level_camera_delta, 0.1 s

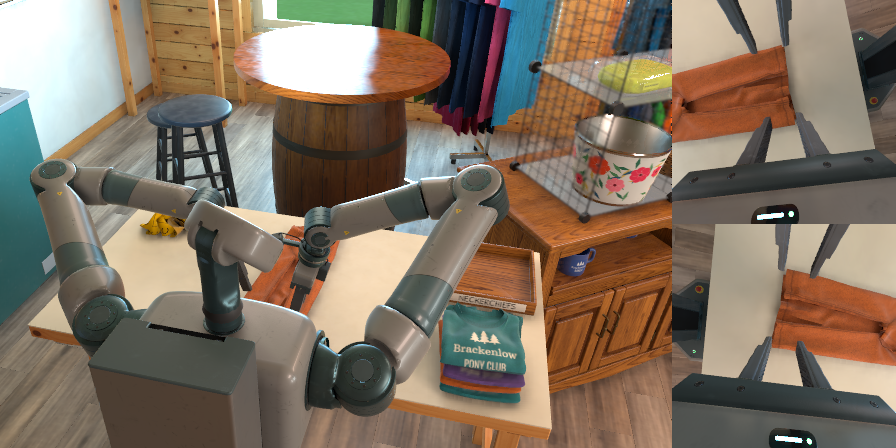R -71 980 1127, -22 97 14, 24 -8 97, 45. L -210 981 1168, 25 97 0, -32 8 -94, 46. Base. Camera 1045, 1 55 83, 100 -2 0

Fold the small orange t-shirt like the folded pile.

R493529490501505500500 L500529488500496499500 B500500500
